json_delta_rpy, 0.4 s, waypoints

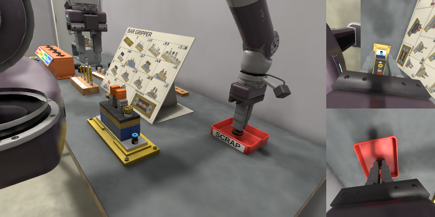R 582 -187 50, 0 0 -100, -100 -1 0, 11. L 281 151 197, 0 0 -100, 100 0 0, 34. Base. Camera 90 -442 317, 57 71 -42, 80 -60 6

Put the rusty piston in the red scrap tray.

{"right": {"position": {"x": -0.4, "y": 0.0, "z": -8.1}, "rotation": {"roll": 0.0, "pitch": -0.2, "yaw": 0.0}, "grip": 0.00}, "left": {"position": {"x": -0.2, "y": 0.1, "z": 0.0}}}
